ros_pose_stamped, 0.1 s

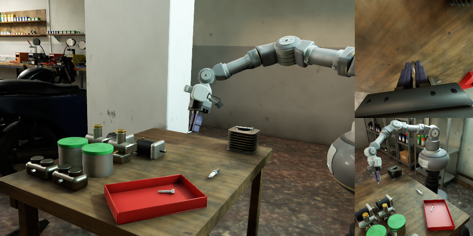R 673 40 72, 5 35 -93, -86 49 14, 13. Camera 155 1111 356, 48 -86 -20, -87 -49 4
pose: {position: {x: 0.6733, y: 0.0400, z: 0.0717}, orientation: {x: -0.486, y: 0.855, z: 0.144, w: 0.111}}
gripper: {position: 0.0128}

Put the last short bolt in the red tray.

pose: {position: {x: 0.6637, y: 0.0774, z: 0.0818}, orientation: {x: -0.467, y: 0.866, z: 0.126, w: 0.129}}
gripper: {position: 0.0000}
